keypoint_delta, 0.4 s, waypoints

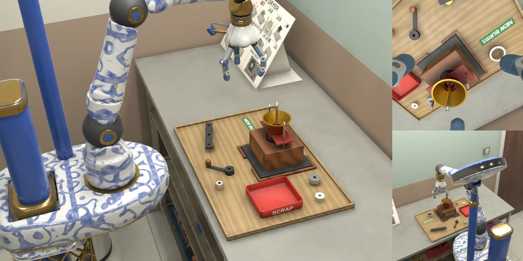R 87 813 1478, -1 100 1, 77 0 64, 98, tips 0 -57 147, 49 28 147, -49 28 147. Base. Camera 1115, -3 57 82, 100 6 0

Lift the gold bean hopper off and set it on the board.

R574526456534500468468498533t500500500i501501500m500500500 B500500500
